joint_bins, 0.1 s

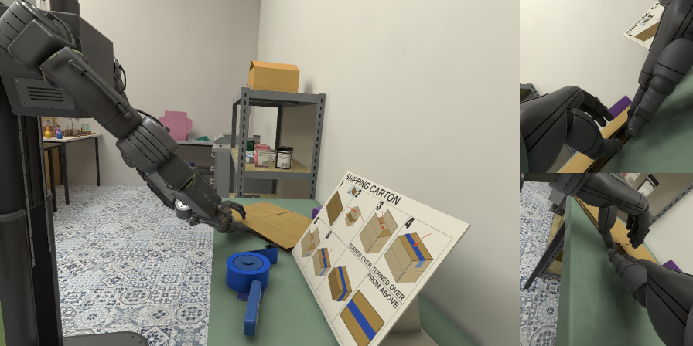R joints 50 17 -104 56 67 -2 -1, 514 -12 736, 11 13 -99, 59 79 17, 26, tips 46 87 63, 22 121 81, 4 131 83, -14 122 82, -33 103 72. L joints 15 12 -54 58 -99 -44 133, 547 74 790, 76 -7 -65, -64 5 -76, 27, tips 12 -19 105, 18 -59 106, 3 -59 106, -11 -59 102, -23 -61 92. Torso joints 832. Base. Camera 404 -885 1165, 21 96 -20, 98 -20 6

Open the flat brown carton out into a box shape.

128 128 128 128 128 128 128 80 128 128 128 128 128 128 128 128 128 128 128 128 128 128 128 129 125 130 125 129 127 127 85 128 128 128 128 128 128 128 128 128 128 128 128 128 128 128 128 128 128 128
